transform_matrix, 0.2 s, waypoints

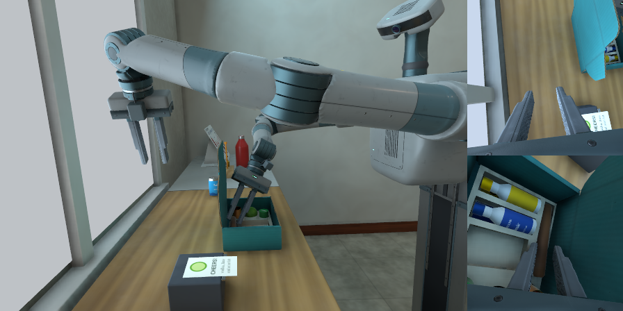R 601 -29 871, 44 40 -80, 86 6 50, 28. L 785 173 1126, 0 -37 -93, -100 0 0, 40. Base. Camera 571 853 1248, 3 -98 -18, -100 -2 -5
right matrix: -0.252 0.862 0.440 0.601 0.915 0.064 0.399 -0.029 0.316 0.503 -0.805 0.871; gripper: 0.028
left matrix: -0.001 -1.000 0.000 0.785 -0.927 0.001 -0.375 0.173 0.375 -0.001 -0.927 1.126; gripper: 0.040
base: 0.000 0.000 0.000

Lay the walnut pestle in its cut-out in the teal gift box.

right matrix: -0.252 0.861 0.441 0.603 0.915 0.064 0.398 -0.027 0.314 0.504 -0.805 0.871
left matrix: -0.001 -1.000 0.000 0.785 -0.927 0.001 -0.374 0.173 0.374 0.000 -0.927 1.126
base: 0.000 -0.001 0.001
